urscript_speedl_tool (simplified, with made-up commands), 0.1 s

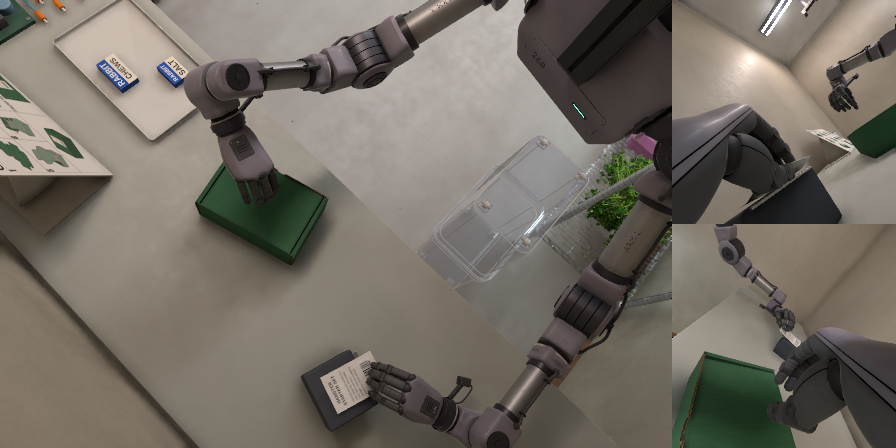R -20 949 373, 17 95 -26, 52 -31 -80, 21, tips 15 29 124, 22 64 125, 5 65 126, -12 65 122, -32 66 109. L 218 1022 19, -79 47 40, 42 88 -21, 0, tips 15 -44 123, 21 -56 125, 5 -55 124, -11 -52 121, -29 -53 109. Base. Camera 1961, 13 95 30, 99 -13 0

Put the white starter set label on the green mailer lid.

right: speedl(in_tool([0.000, 0.000, 0.000, 0.00, 0.00, 0.00]), a=5)
right: rq_move(199)
right: set_thumb([0.000, 0.000, 0.000])
right: set_index([0.000, 0.000, 0.000])
right: set_middle([0.000, 0.000, 0.000])
right: set_ring([0.000, 0.000, 0.000])
right: set_little([0.000, 0.000, 0.000])
left: speedl(in_tool([0.057, -0.148, -0.109, 0.42, 0.15, -0.28]), a=5)
left: rq_move(255)
left: set_thumb([0.000, 0.000, 0.000])
left: set_index([0.000, 0.000, 0.000])
left: set_middle([0.000, 0.000, 0.000])
left: set_ring([0.000, 0.000, 0.000])
left: set_little([0.000, 0.000, 0.000])
set_base([0.000, 0.000, 0.00])
